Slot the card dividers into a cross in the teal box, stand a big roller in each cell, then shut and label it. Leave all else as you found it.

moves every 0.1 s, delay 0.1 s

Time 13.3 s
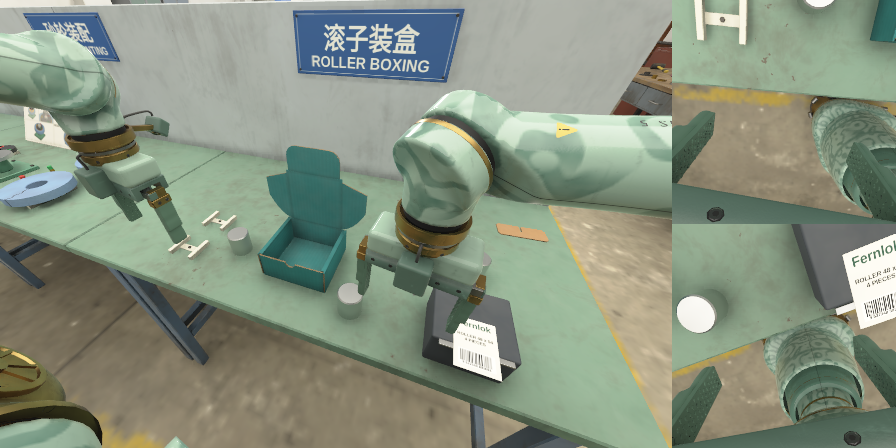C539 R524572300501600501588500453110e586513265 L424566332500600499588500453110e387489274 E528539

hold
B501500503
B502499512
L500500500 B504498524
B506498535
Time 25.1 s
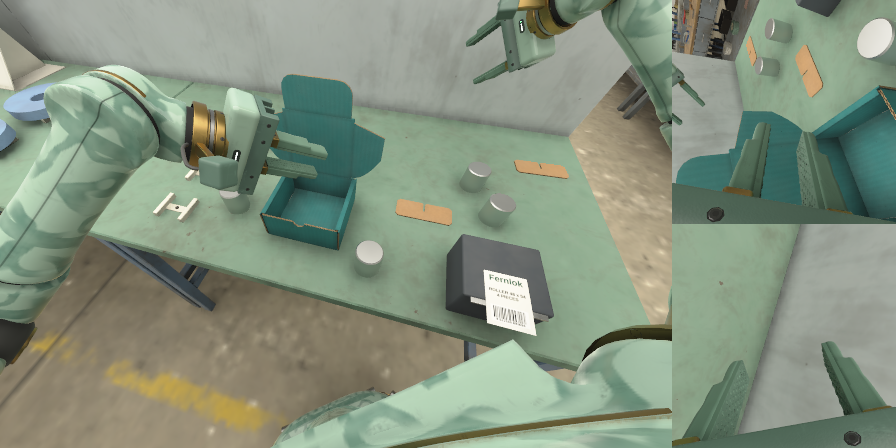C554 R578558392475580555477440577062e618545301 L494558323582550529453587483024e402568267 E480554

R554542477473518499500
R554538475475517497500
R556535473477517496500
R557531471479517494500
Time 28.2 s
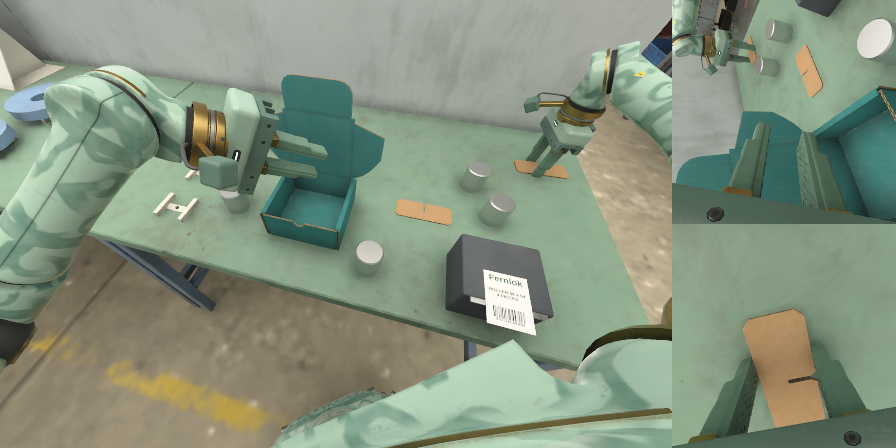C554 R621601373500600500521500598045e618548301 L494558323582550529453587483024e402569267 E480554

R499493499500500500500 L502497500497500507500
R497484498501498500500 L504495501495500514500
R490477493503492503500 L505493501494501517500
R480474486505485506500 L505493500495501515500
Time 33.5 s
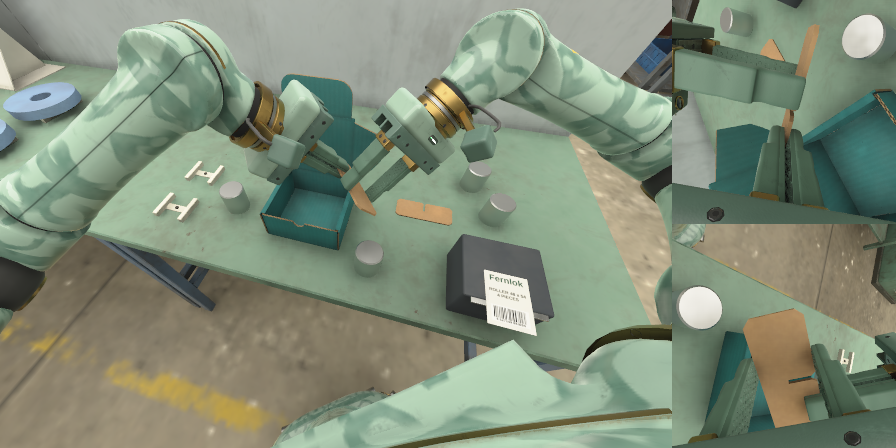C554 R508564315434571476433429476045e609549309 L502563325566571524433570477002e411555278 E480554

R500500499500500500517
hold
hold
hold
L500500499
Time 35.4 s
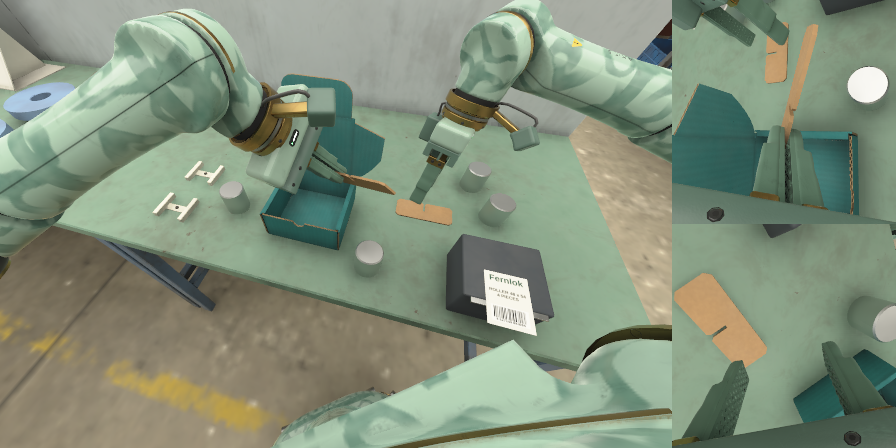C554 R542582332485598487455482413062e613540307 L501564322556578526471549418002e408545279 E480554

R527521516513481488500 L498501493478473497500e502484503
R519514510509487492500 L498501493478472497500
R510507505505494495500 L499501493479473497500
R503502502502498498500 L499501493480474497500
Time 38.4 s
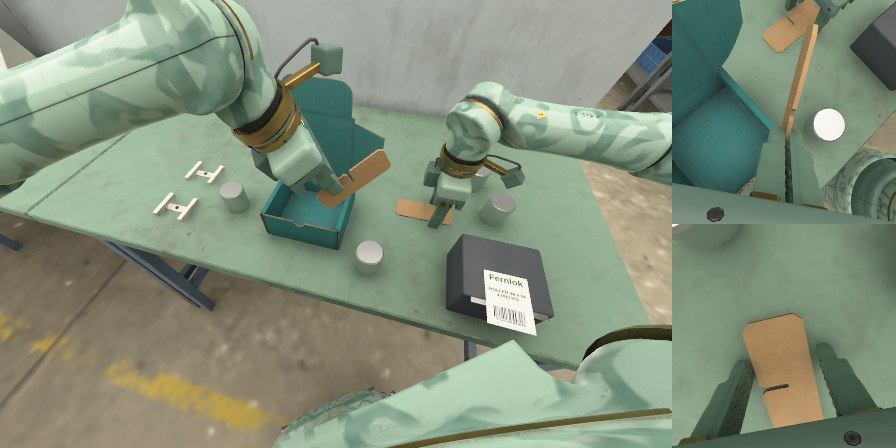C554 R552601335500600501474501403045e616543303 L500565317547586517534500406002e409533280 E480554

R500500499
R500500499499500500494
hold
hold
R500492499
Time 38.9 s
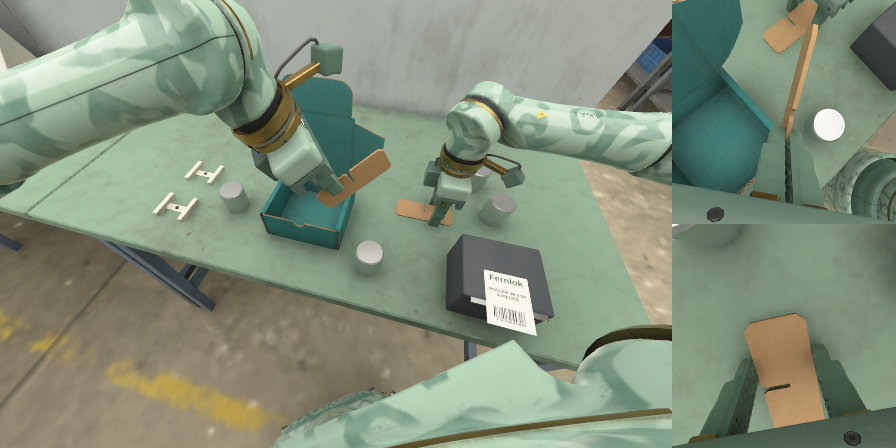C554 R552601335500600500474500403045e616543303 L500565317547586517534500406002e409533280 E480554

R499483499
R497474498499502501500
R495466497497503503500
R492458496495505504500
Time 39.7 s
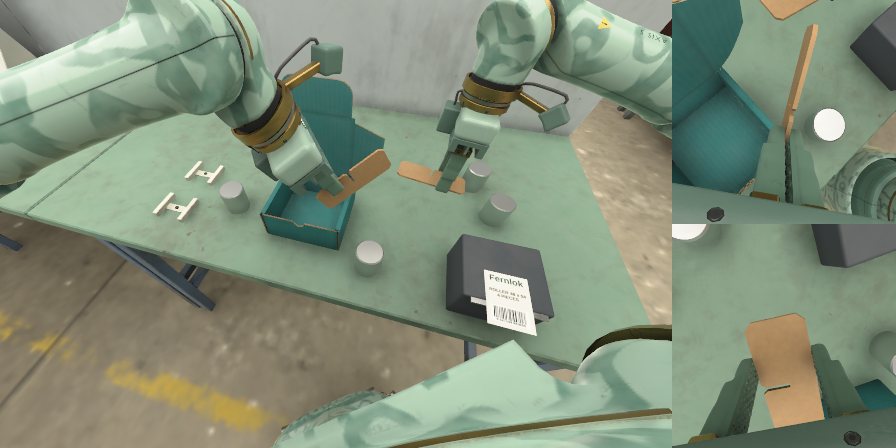C554 R545568332488599489461485409045e614535307 L500565317547586517534500406002e409533280 E480554

R482441491489510509500
R479441490489512510500
R477442488488513511500
R473445487485515513500
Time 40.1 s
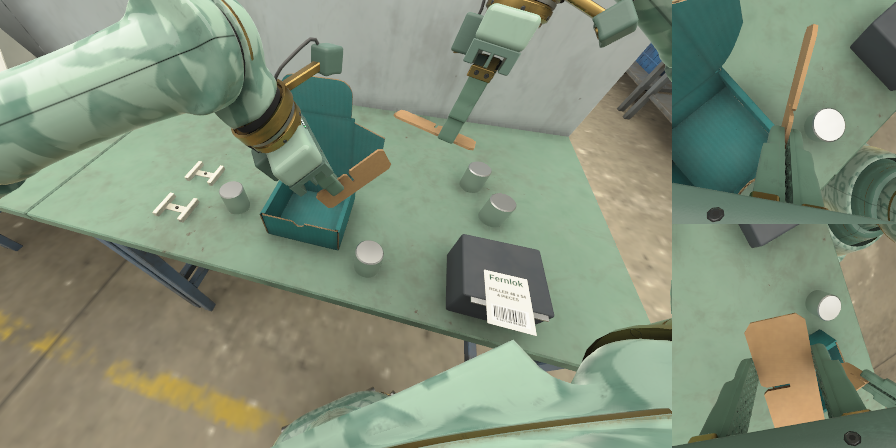C554 R537543327471593477451465420045e607530312 L500565317547586517534500406002e409533280 E480554

R469452486483518515500
R466468485481520517500e493516506
R465487485481521519500
R465510486481522519500
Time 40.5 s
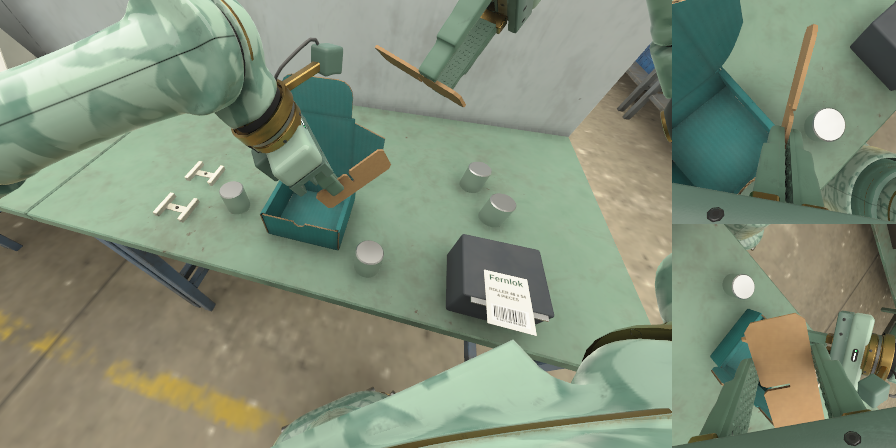C554 R521530320439572467445431453045e604535315 L500565317547586517534500406002e409533280 E480554

R466527487481521518500
R472533489484517515500
R478532491488513510500
R483526493493508506500
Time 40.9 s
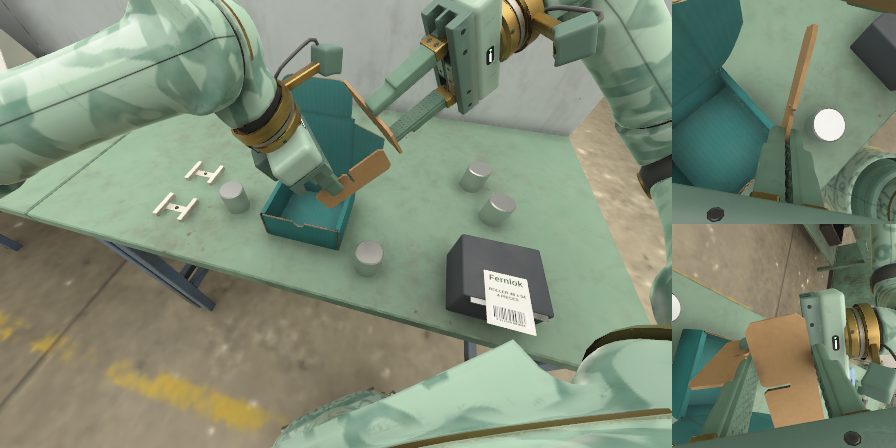C554 R510542316421553469451415480045e610551308 L500565317547586517534500406002e409533280 E480554

R488519495
R494510497
hold
hold
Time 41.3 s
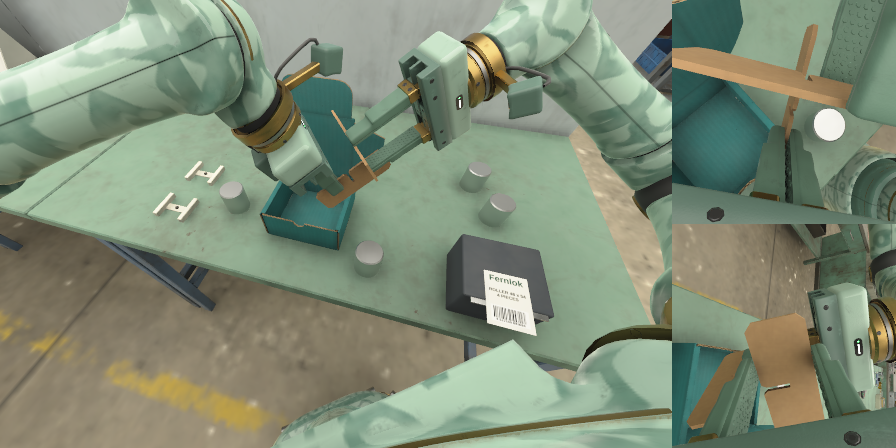C554 R507547315419550470453413483045e610554307 L500565317547586517534500406002e409533280 E480554

hold
R500504499
R500509498
R499511497
R497511497
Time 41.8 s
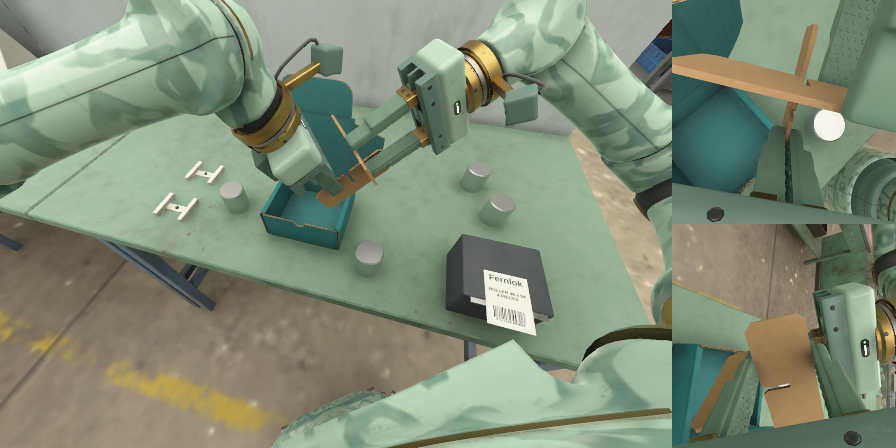C554 R507549314419550470453413483045e611555305 L500565317547586517534500406002e409533280 E480554

R495511497
R494511497
R495512497 L500498500500500500500
R497512498
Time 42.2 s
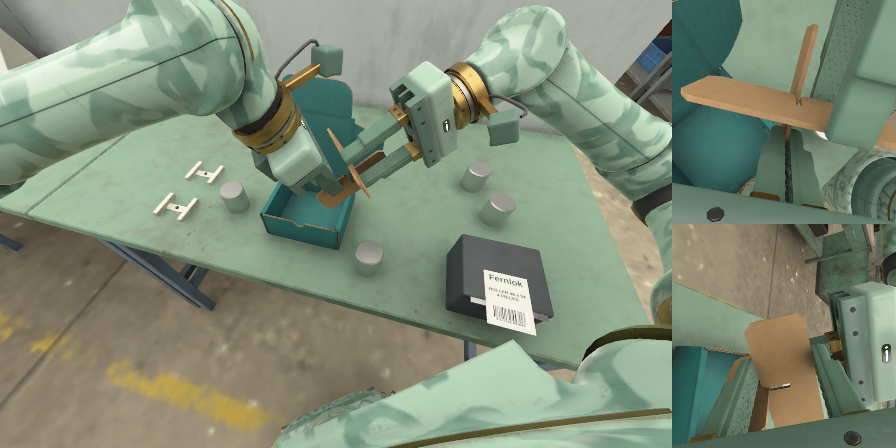C554 R505555313419550470453413483045e611557305 L500565317547587517534500406002e409533280 E480554

R501510499
R504509500500501499500
R506510501
R507512501
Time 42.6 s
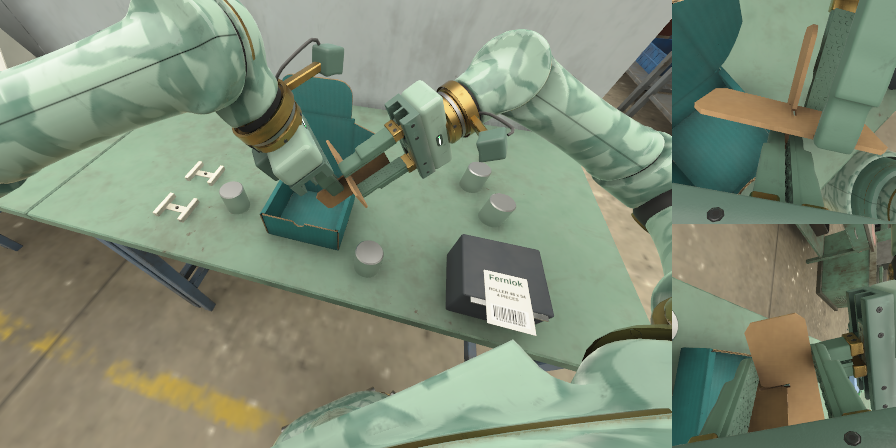C554 R505558314419550471453414483045e613558303 L500565317547587517534500406002e409533280 E480554

R507513502
R507512501
R504507500
R502503500
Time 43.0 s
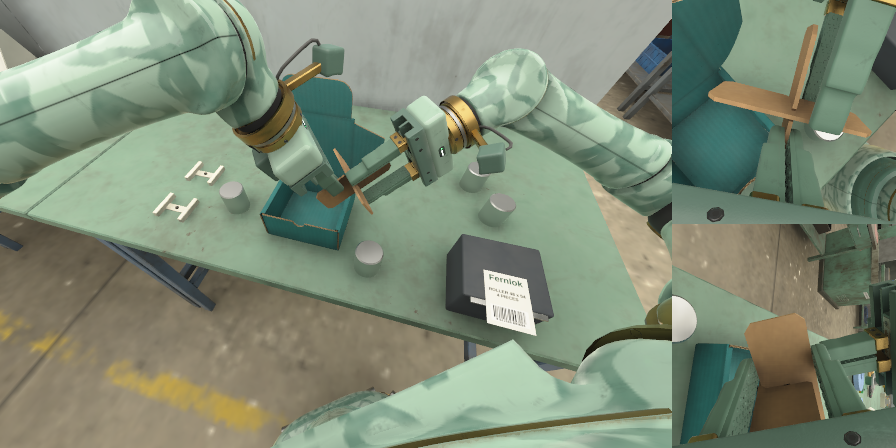C554 R508563315418550471453413483045e615558300 L500565317547587517534500406002e409533280 E480554

hold
hold
hold
B500505493
B500513481
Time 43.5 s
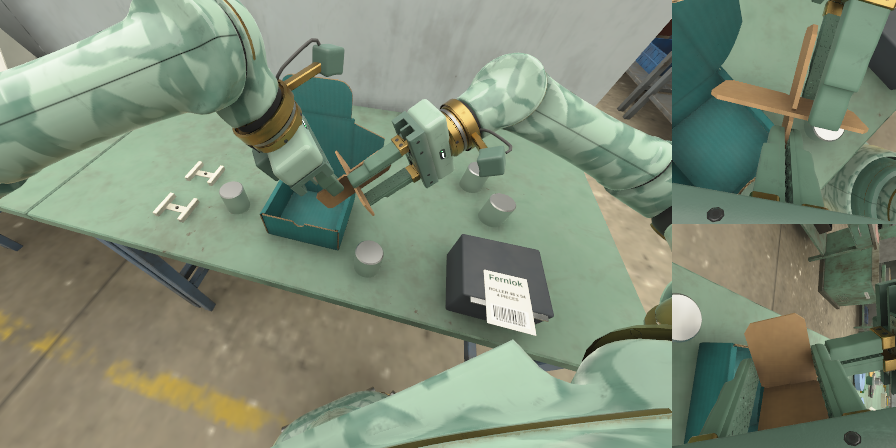C554 R508563315418550471453413483045e615558299 L500565317547587517534500406002e409533281 E480554

B499522467
B499530455
B500538444
B500544436
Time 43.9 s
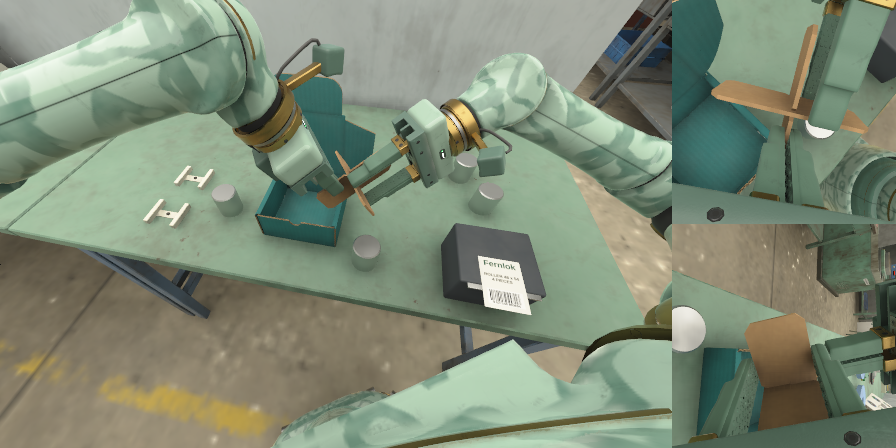C554 R508563315418550471453413483045e615558297 L500565317547587517534500406002e409533282 E480554

B500547430
B501549427
B501550426
B501550426
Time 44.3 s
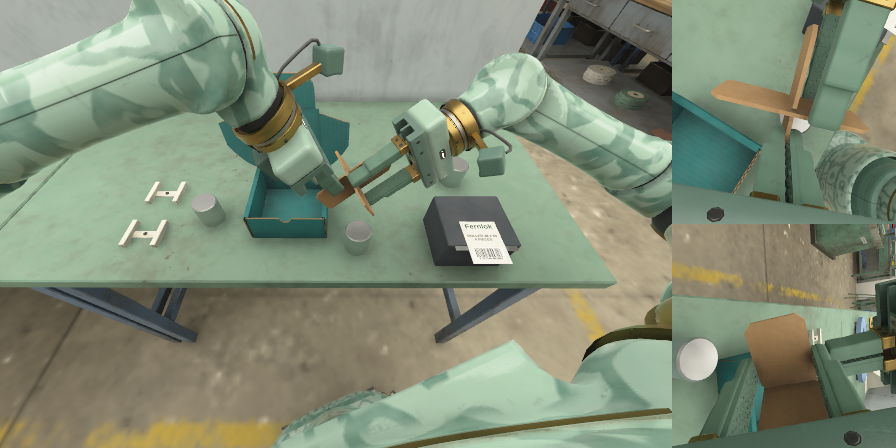C554 R508563315418550471453413483045e615558296 L500565317547587517534500406002e409533282 E480554

B500547431
B500542438
B500536446
R501501500 B500529456
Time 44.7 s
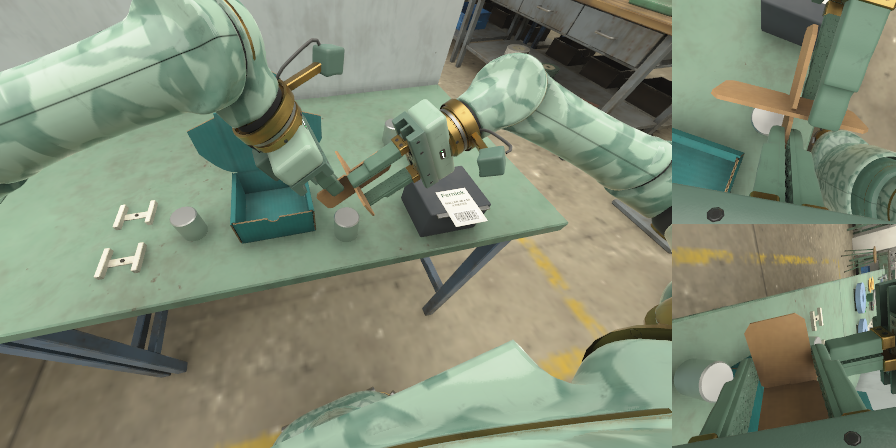C554 R508563315418550471453413483045e615558298 L500565317547587517534500406002e409533282 E480554

B500520470
B500511484
hold
hold
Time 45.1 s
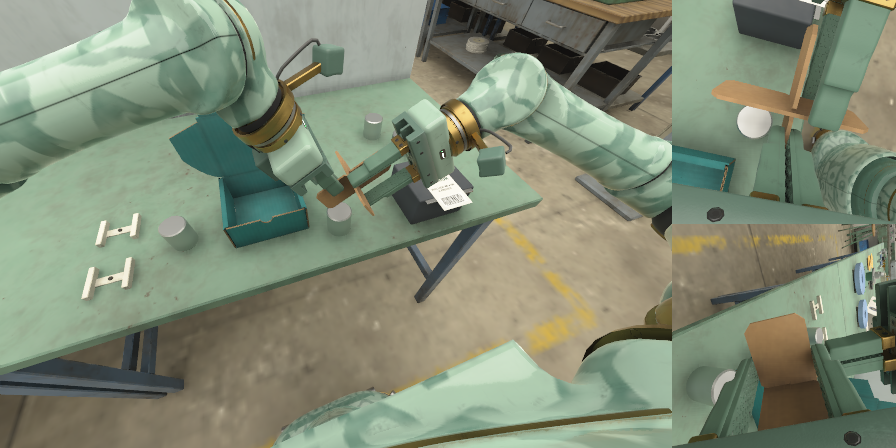C554 R508563315418550471453413483045e615558300 L500565317547587517534500406002e410533280 E480554

hold
hold
R500499499500500500517 L500499499500500500500
hold
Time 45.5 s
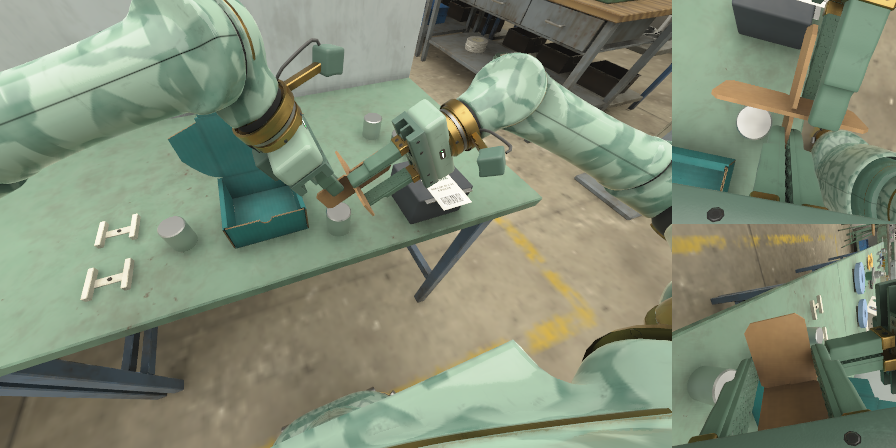C554 R508563315418550471453413483053e615558300 L500565317547587517534500406002e410533280 E480554

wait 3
R500500500
hold
hold
R505496501
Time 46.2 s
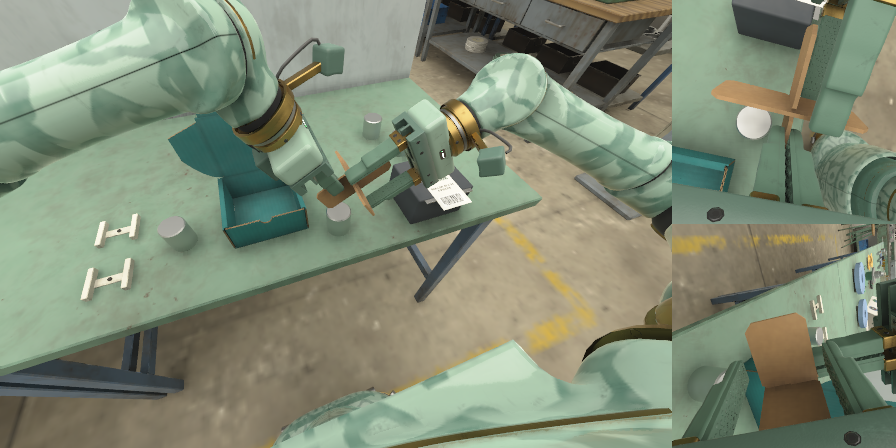C554 R508563315418550471453413483062e615558300 L500565317547587517534500406002e409533280 E480554

R511492503
R517489507
R521486511
R520486517 L500500500
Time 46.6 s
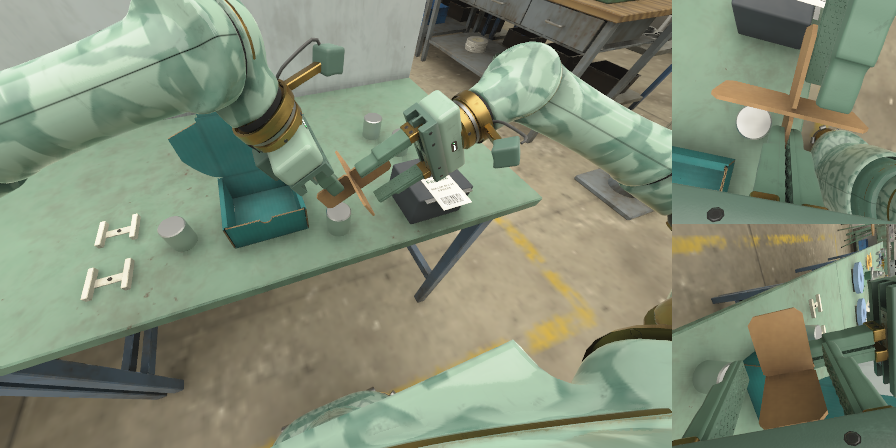C554 R513560317418550471453413483062e619553298 L500565317547587517534500406002e409533280 E480554

R516487521 L499500500500499500500
R511490518 L494501501498493501500
R507493513 L489502503495486502500
R503496507 L482504504492478504500
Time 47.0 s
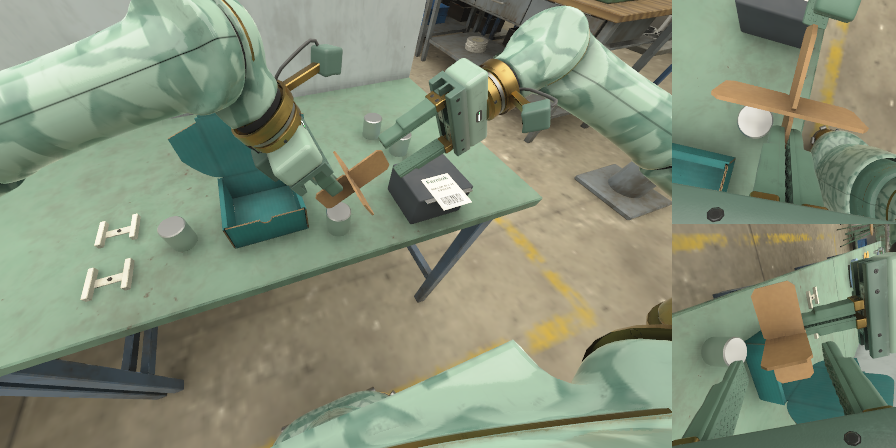C554 R520555325418550471453413483062e618552299 L498566318545588518541498409002e408531280 E480554

L477506505490471505500
L474506506489467506500
L473506506488467506500
L473506505488466505500
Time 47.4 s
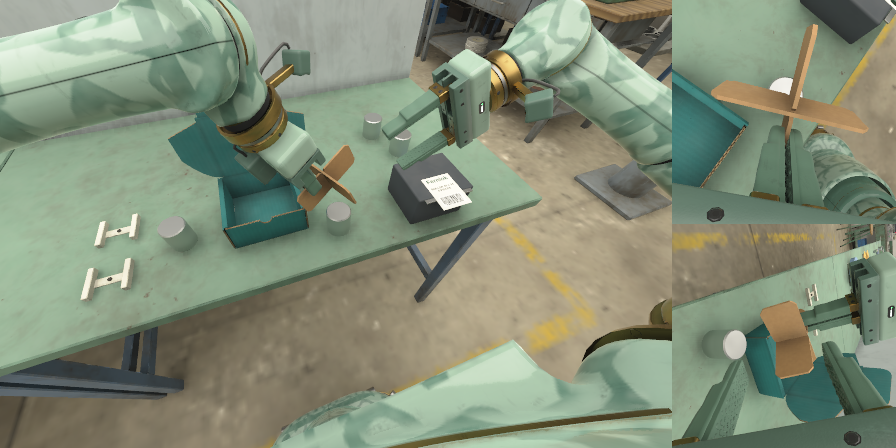C554 R520554326418550471453413483062e618552299 L488568320529593521576491436002e407521278 E480554

L473506505488466506500
L473506504488466506500
L474506504489466506500
L475505504489467506500
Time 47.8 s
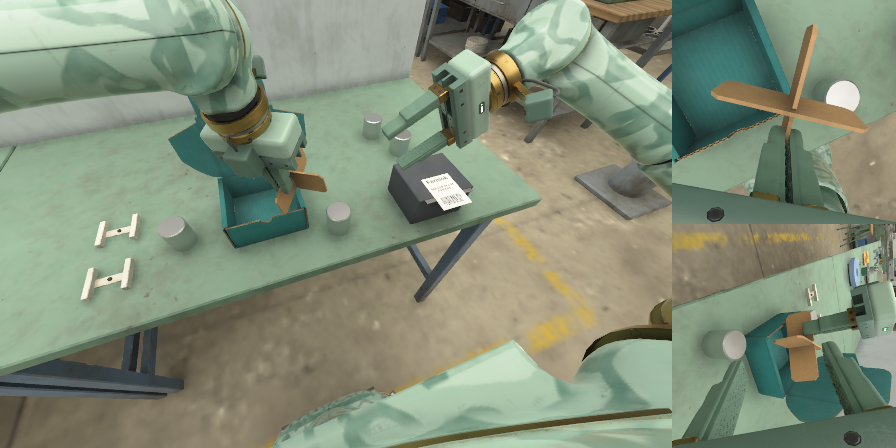C554 R520554326418550471453413483062e618552299 L475572323510599513599492491002e409513277 E480554

L476505503489469505500
L481504502491474504500
L486503501494482503500
L493501500497491502500
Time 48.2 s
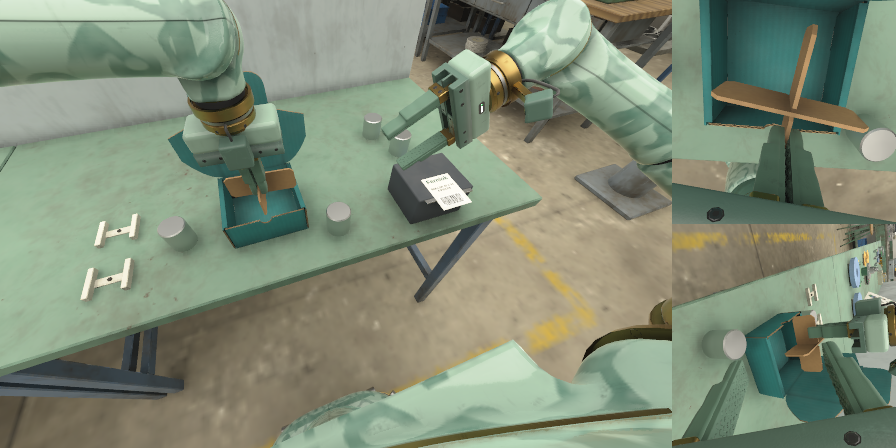C554 R520554326418550471453413483062e618552299 L467574324501600502596498527002e412508277 E480554

hold
hold
hold
hold
hold
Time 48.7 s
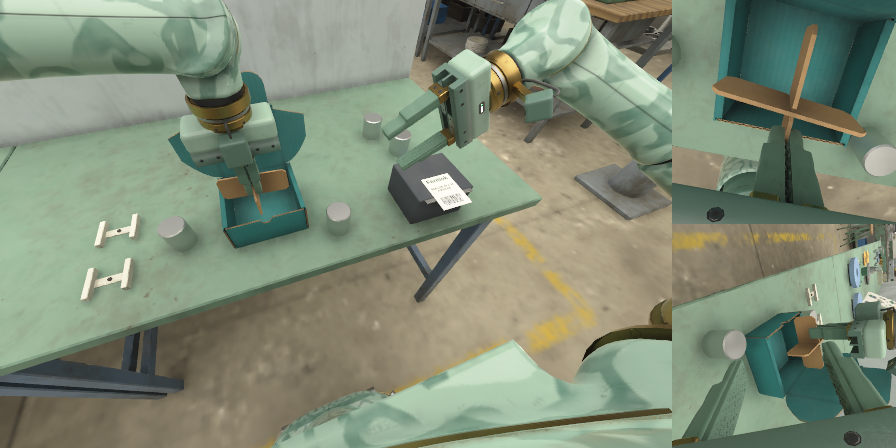C554 R520554326418550471453413483062e618552299 L466574324500600500595500532002e413508277 E480554

R498497501499501502500
R494492503498502505500
R490487506497502508500e497501503
R486481509496504511500e497499504
R484475513494506514500e496500505
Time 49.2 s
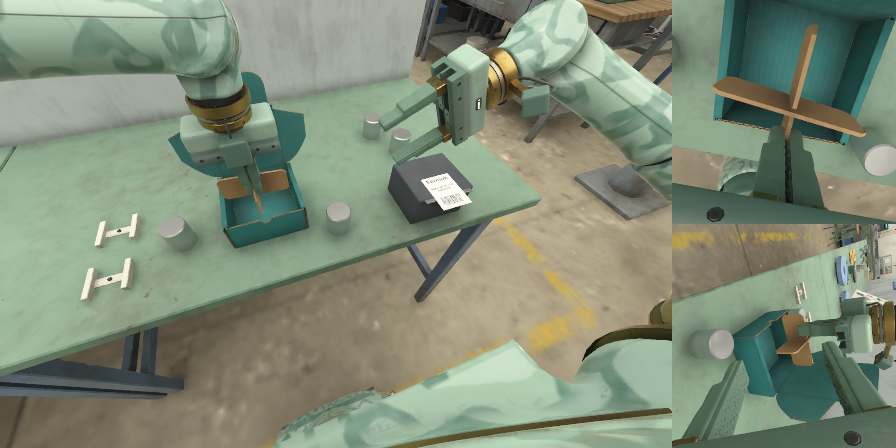C554 R517550329414541472461409487062e616552301 L466574324500600500595500532002e412508277 E480554

R483470518492508517500e495502506
R482465525490510520500e493503507
R483461532487513522500e492503508
R486459540484515523500e492501508
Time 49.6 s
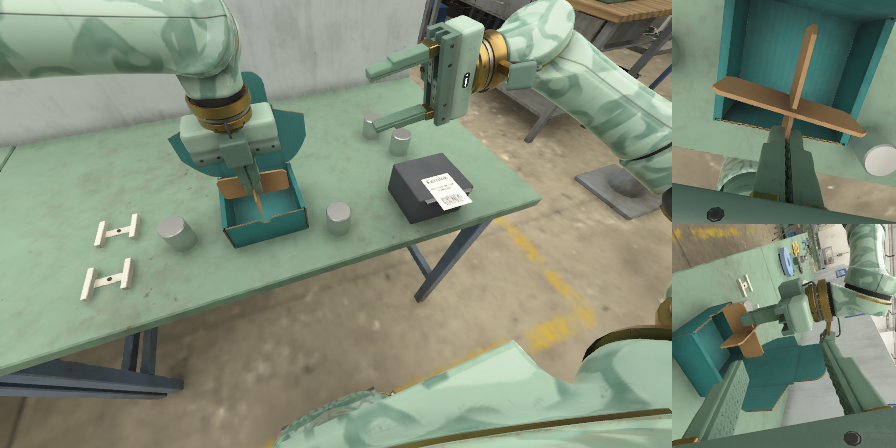C554 R509536338403514479485401504062e613553304 L466574324500600500595500532002e412508277 E480554

R490460548482517523500e491500509
R494463556479520523500e489501510
R499470564475522522500e488502511
R505479571472524520500e487501511
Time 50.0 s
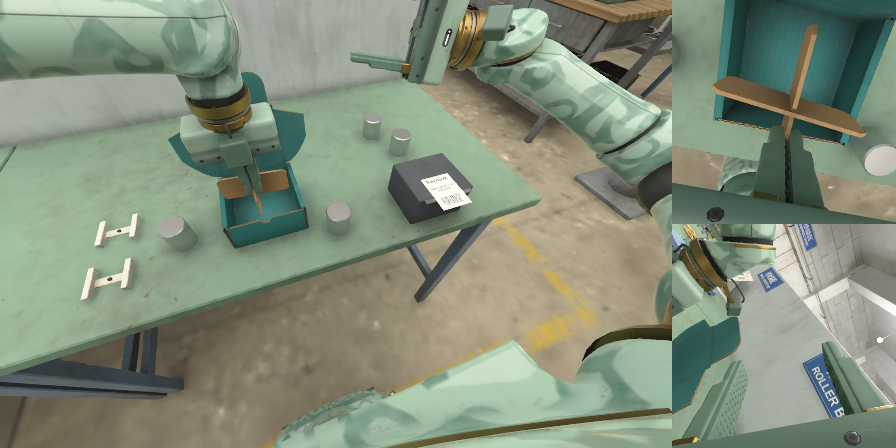C554 R506520360403478507523408532062e608553309 L466574324500600500595500532002e412508277 E480554

R509491575469525517500e487499511
R513505575467525514500e486497512
R515520572465525511500
R516534566464525508500e485496512
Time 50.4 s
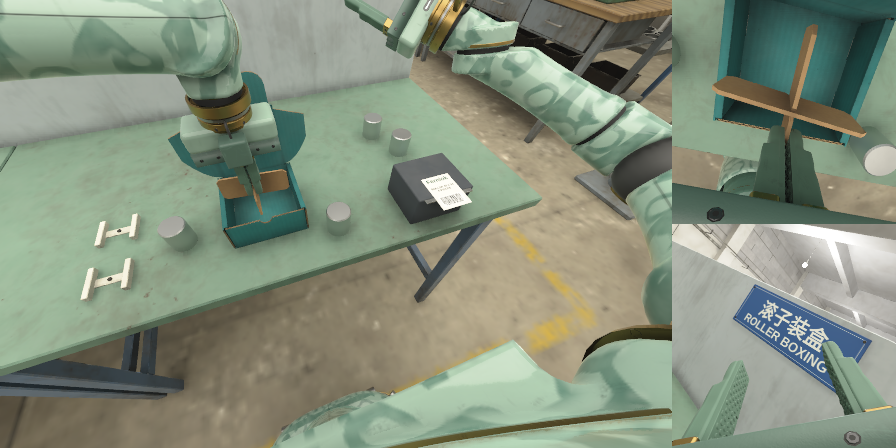C554 R510519396422473557561443556062e602551314 L466574324500600500595500532002e413508277 E480554

R516545557463524505500e484497511
R515554543462521502500e484494511
R514558530462519499500e485491511
R513559518464517496500
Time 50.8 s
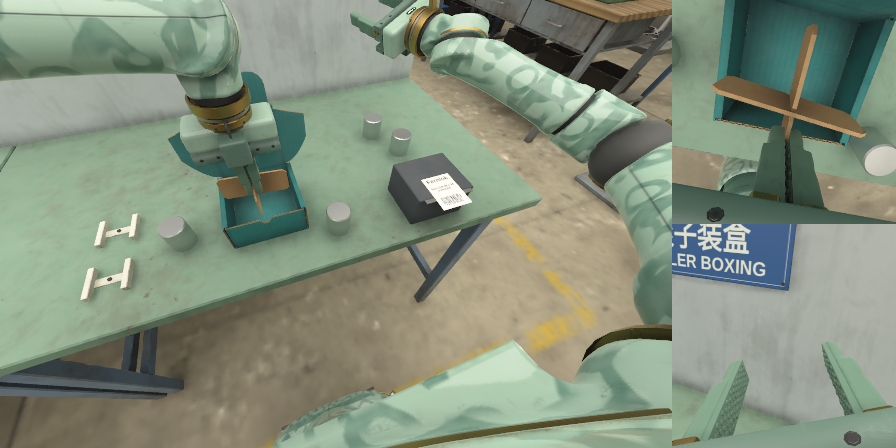C554 R516538415443505582579475556062e595549319 L466574324500600500595500532002e412508277 E480554

R511557507466514495500
R510551497468512494500
R509545489470509492500e487488508
R508538484473507492500e488487507
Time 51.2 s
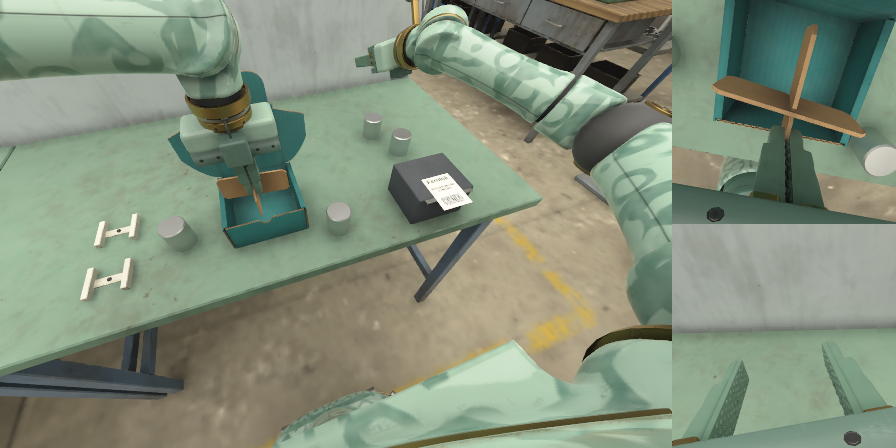C554 R520562417461549578588494547062e590545322 L466574324500600500595500532002e412508277 E480554

R507531482476506492500e488490506
R506524481480504493500e490492505
R505518482483502494500e492493504
R504512485487502495500e493494503
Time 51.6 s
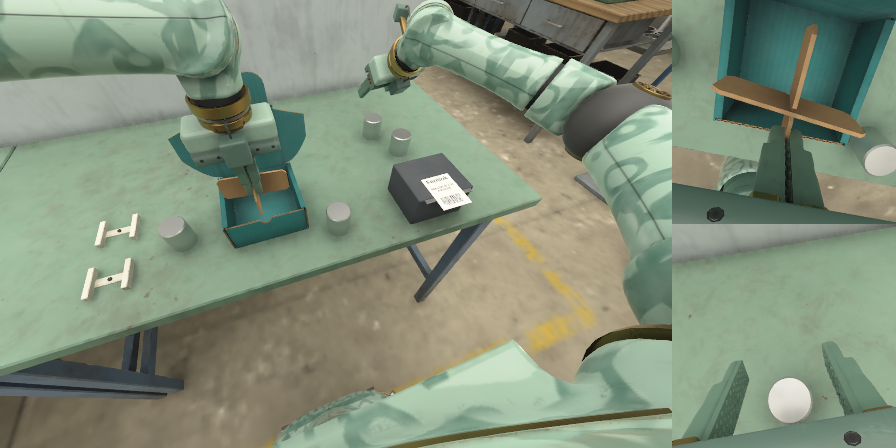C554 R523576409474578557591500542062e586542325 L466574324500600500595500532002e413508277 E480554

R504509488490501496500
R502504491493500497500
R501502495
hold
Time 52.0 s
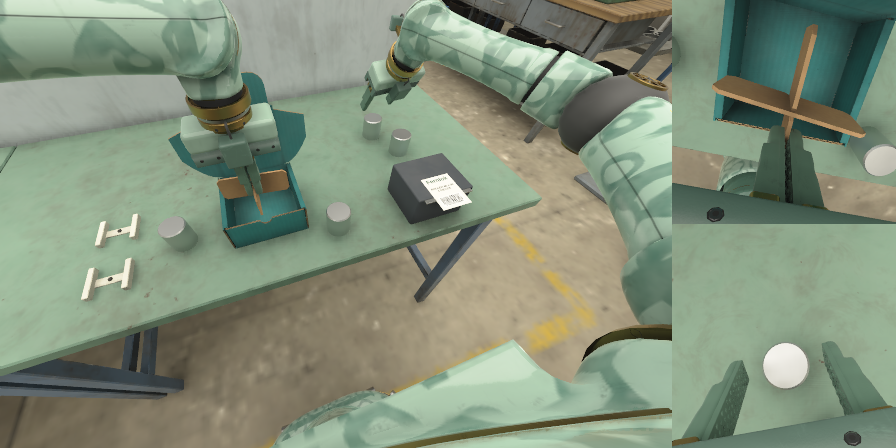C554 R524579406478585549591500541062e584541325 L466574324500600500595500532002e412508277 E480554

hold
hold
R500506499 L499502507501496500500
R500513498 L498506513501493501500
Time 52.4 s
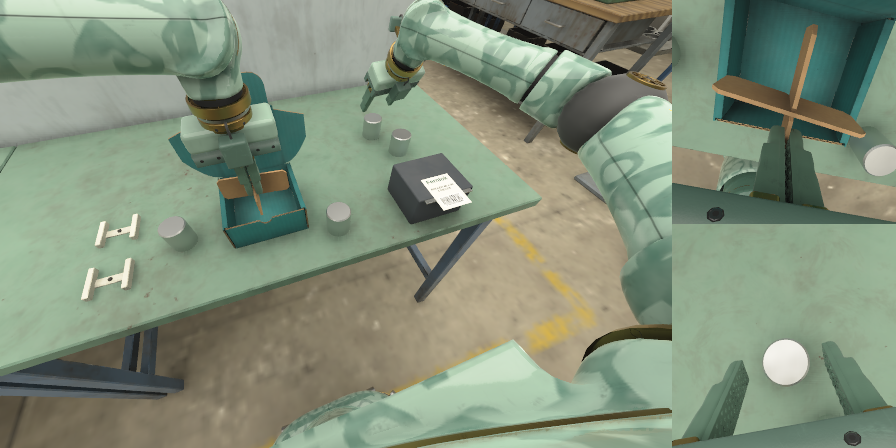C554 R524581406479585549591500541062e584541325 L465575327500600501593500535002e413509278 E480554

R500516499 L498516512501494501500
R500515501 L499524507501497501500
R498514503 L500529502
R498510504 L500529500
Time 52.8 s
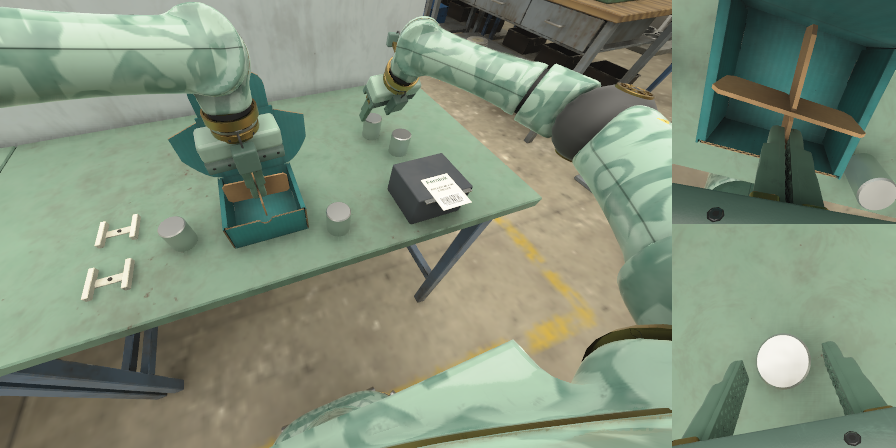C554 R524587407478585549591500541062e583544325 L465586329499600501592501539002e415514280 E480554

R499505502 L500524499
R500501500500500500460 L500518499
R500499499500500500460 L500514499
R500499499500500500460 L500511499
